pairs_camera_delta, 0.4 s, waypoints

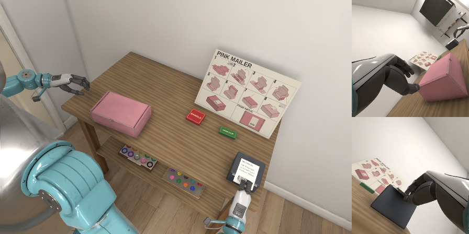R 255 259 811, 39 -32 86, 27 -85 -44, 1, tips 15 40 125, 21 56 126, 4 56 125. L -425 -123 987, 66 40 64, -74 50 45, 31, tips 15 -24 124, 21 -69 126, 5 -70 125. Base. Camera 841, 8 -64 -76

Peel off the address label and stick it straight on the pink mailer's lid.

R: position x=+0 y=+0 z=+0 rotation rx=+0.1 ry=-0.1 rz=+0.1 grip=-1 thumb thumb_x=+1 thumb_y=+11 thumb_z=-5 index index_x=-1 index_y=-10 index_z=-4 middle middle_x=+1 middle_y=-6 middle_z=-2 | L: position x=+0 y=+0 z=+0 grip=+1 thumb thumb_x=+0 thumb_y=+0 thumb_z=+0 index index_x=+0 index_y=+0 index_z=+0 middle middle_x=+0 middle_y=+0 middle_z=+0 | base forward=+0 left=+0 turn_left=+0.0
